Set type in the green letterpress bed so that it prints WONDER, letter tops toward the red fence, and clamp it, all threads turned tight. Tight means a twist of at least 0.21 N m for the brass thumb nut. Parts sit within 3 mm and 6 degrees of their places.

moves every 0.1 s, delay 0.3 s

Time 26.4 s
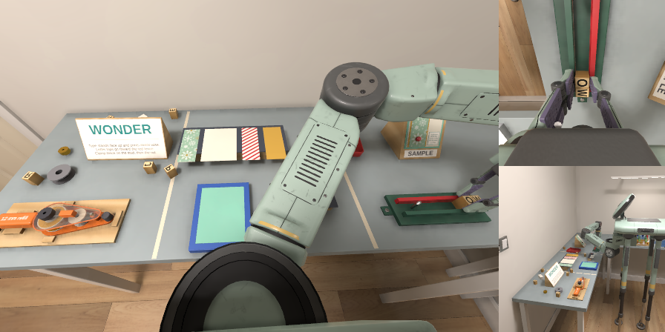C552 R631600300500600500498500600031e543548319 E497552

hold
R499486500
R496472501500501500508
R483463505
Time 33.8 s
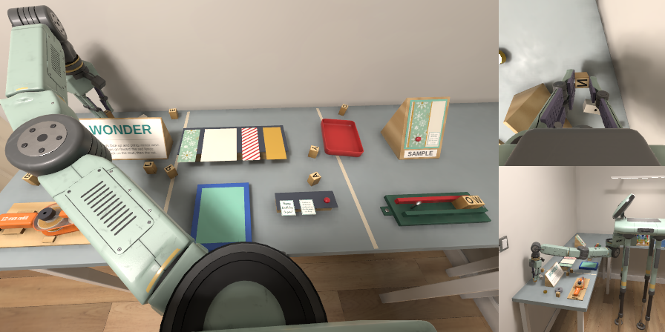C552 R383595382495599511536491593023e429557298 E497552

R545466485499498500500
R553478483499498499500
R555491482499498499500
R557497480499497498500
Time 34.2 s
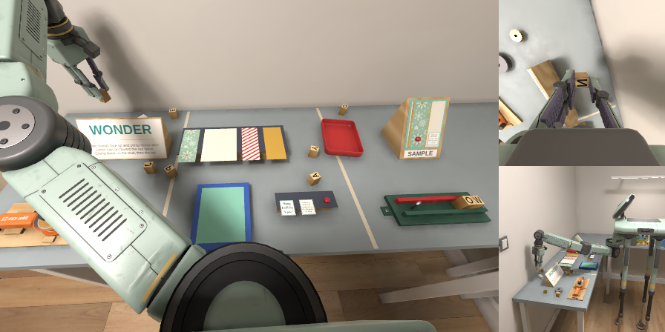C552 R395574378494599512534491594023e429546293 E497552

R559501480499497498500
R559503480499498499500e493502485
R559504481499498499500
R558503481500497499500
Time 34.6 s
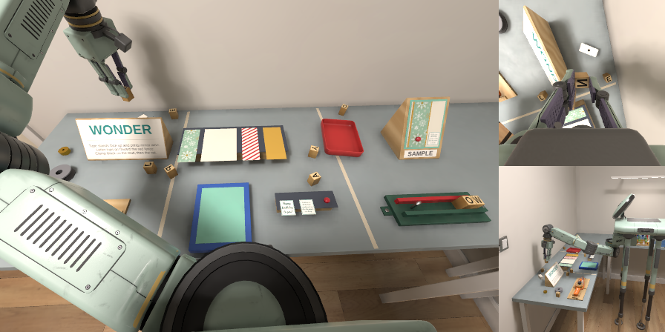C552 R419570370493599511530492595023e423543280 E497552

R559503481500497499500
R558503481499497498500
R558503481499497498500
R557503481499497499500
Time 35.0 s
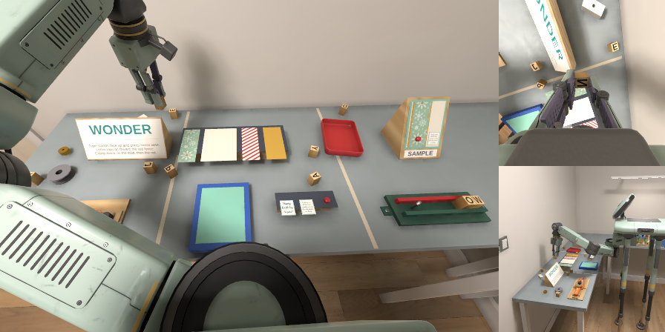C552 R444571361492599511527492596023e421542275 E497552

R558503481499497499500
R559503482499497499500
R560503481500497499500
R559502481500498499500
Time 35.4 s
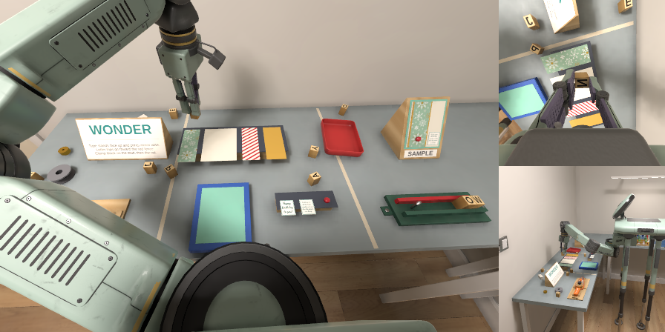C552 R469572353492599510522492597023e422539276 E497552

R558503481499497499500e518490523
R558503481499497499500e520498531
R558503481500497499500e524496532
R558503481500497499500e528500536
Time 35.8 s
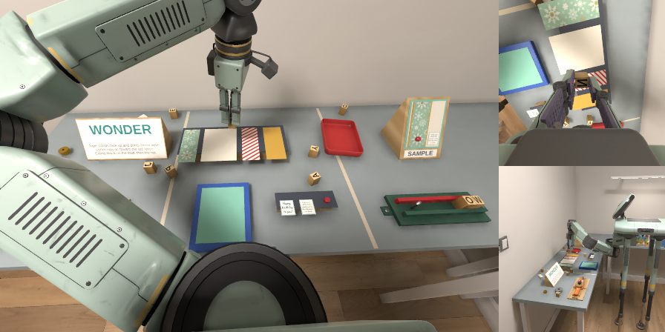C552 R494573344492599509518492598023e429533283 E497552

R559502481500497499500e533499537
R557503482499498499500e537503538
R558502481499497499500e542500536
R558503481500497499500e546504536
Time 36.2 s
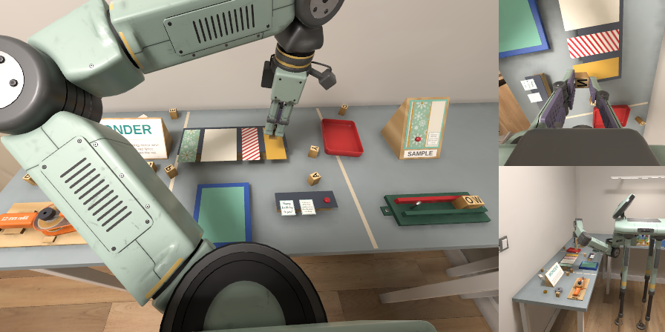C552 R519574335492599509513493599023e440531297 E497552

R558502481500497499500e550500531
R557503482e553502527
R556502482500498500500e555503523
R557503481500497500500e557499516
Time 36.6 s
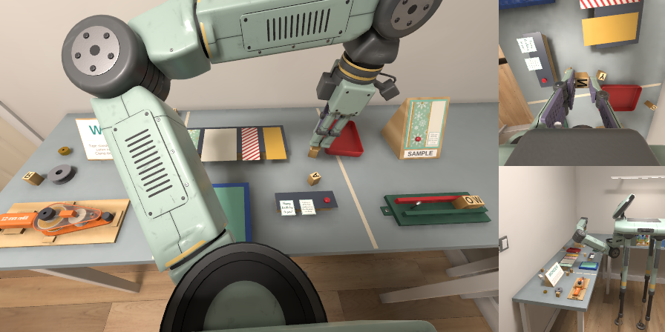C552 R545576327492599508509493599023e458531312 E497552

R558502481500497499500e559504515
R558502481500498498500e560508512
R558503482500498499500e559503504
R556502482500498499500e556498496
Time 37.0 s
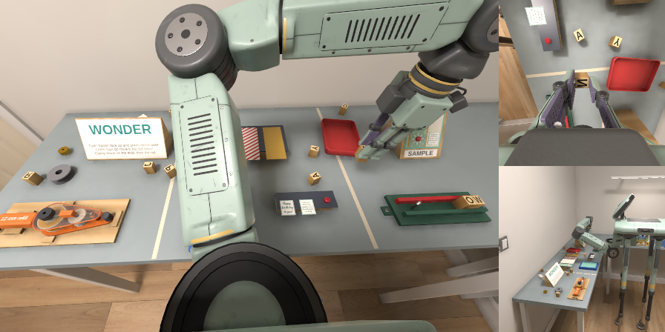C552 R569576318490599507505494600023e483531322 E497552

R557502482500498499500e556498491
R556503482501498499500e555500488
R557505482501498499500
R555509483500498499500
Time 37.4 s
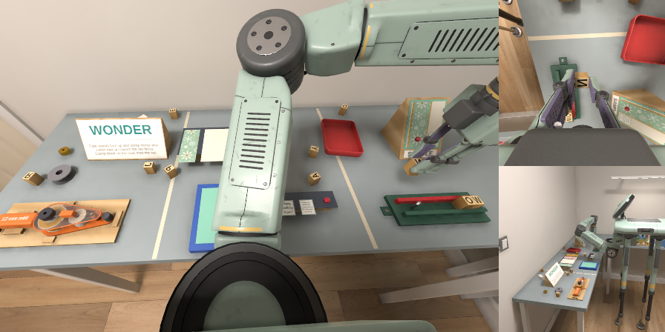C552 R595578309491599506502494600023e510533324 E497552

R546523487500498499500
R531534491
R517534496
R505526500
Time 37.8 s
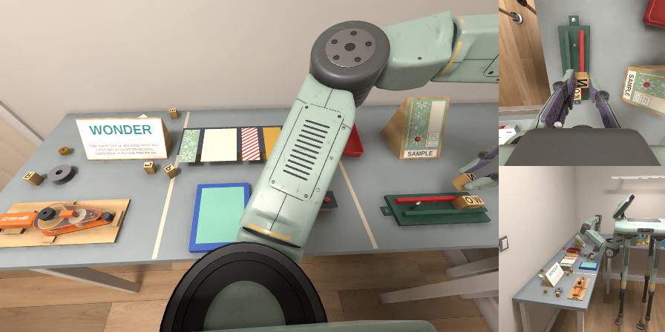C552 R618581301490599506498494600023e535534317 E497552

R500515501
hold
hold
hold
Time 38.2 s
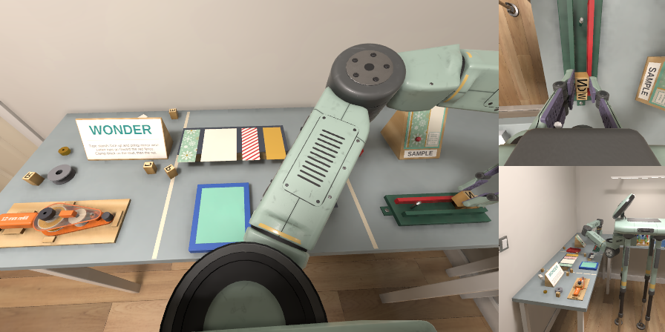C552 R625594299491599506498494600023e543540316 E497552

R499501501
R500503501
R501505501
R501505500
R500505500
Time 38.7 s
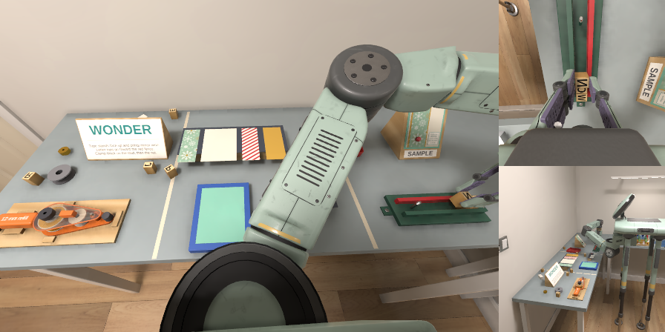C552 R625595299491599506498494600023e543541316 E497552

R500505500
R501505500
R501504500
R501504500
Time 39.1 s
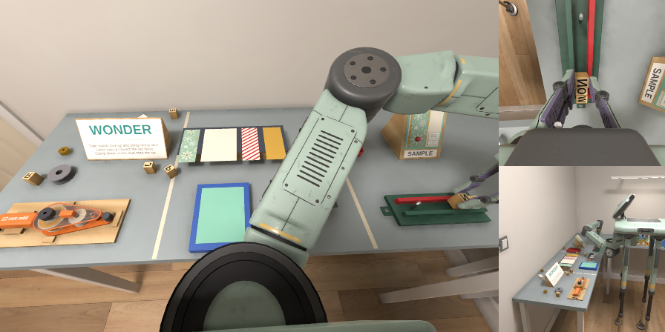C552 R625597299491599506498494600023e543542317 E497552

R501505500
R501504500
R502502500
R502501500
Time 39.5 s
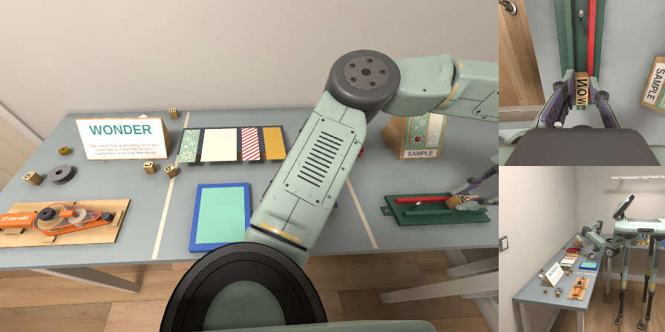C552 R625599299491599506498494600023e543543317 E497552

R501501500
R500501501500500499510
R500501501500500499508
R500501500500500500500
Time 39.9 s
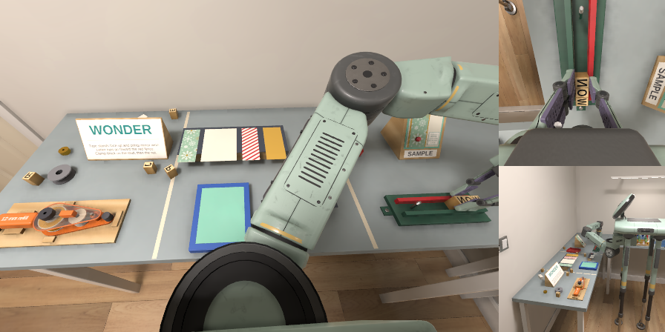C552 R626600300491599506498494600023e544543317 E497552

hold
R500500500
hold
hold
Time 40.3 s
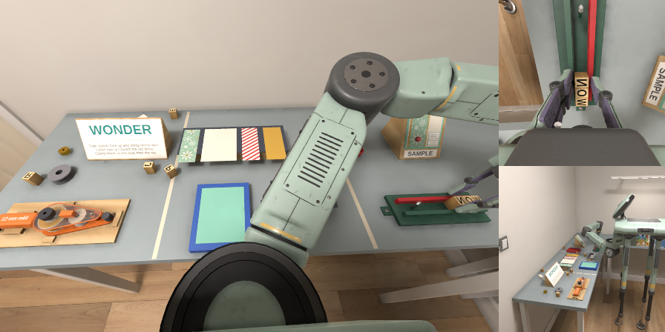C552 R626600300491599506498494600032e543544317 E497552

hold
R500486501
R499471504500500500508
R493464517
R485465534501500501500
R480476548
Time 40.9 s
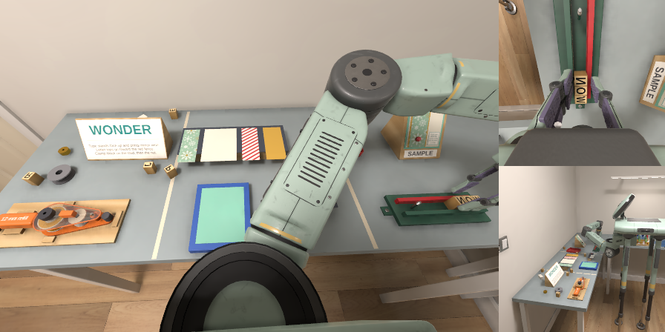C552 R626596300491599506498494600031e543543316 E497552

R478489555501500501500
R477496557502500501500
R476497559502501501500
R476497557502505501500
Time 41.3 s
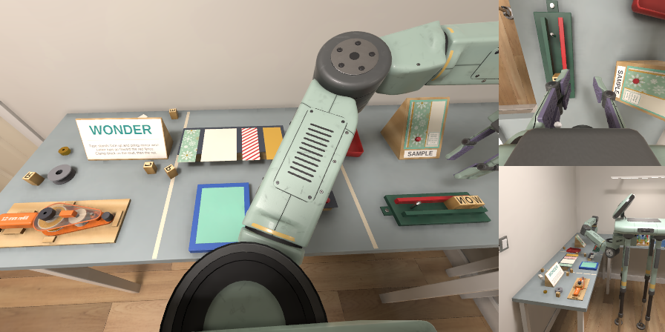C552 R619584316491599507498493600039e537537317 E497552

R476497558502509501500
R476497558502514501500
R476498557502517501500
R476498558502519501500
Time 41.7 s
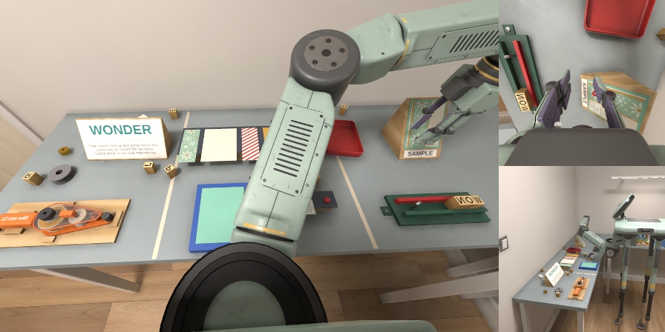C552 R609582342490599509503491600039e529538322 E497552

R477497558502521501500
R477498558502521500500
R478501555502519500500
R479513551503517500500
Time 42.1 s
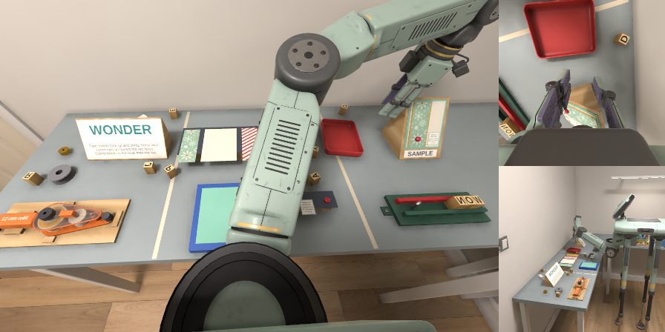C552 R599581367492599513529489595039e523540324 E497552

R485525541503514500500
R491529525502509500500
R498526509501505500500
R501515501
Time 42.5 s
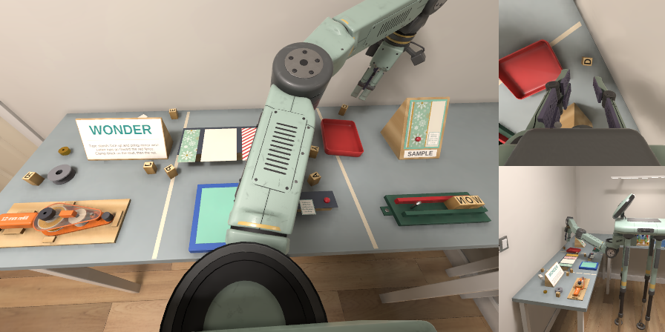C552 R590584390496598518553487584039e522544326 E497552

hold
R501500499
hold
hold
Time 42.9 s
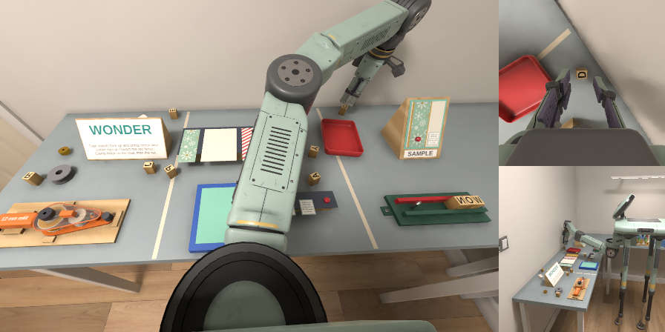C552 R588593395497598519559487580039e520549328 E497552

hold
R500506502
R500513505
R500518505500501500500
R500519502
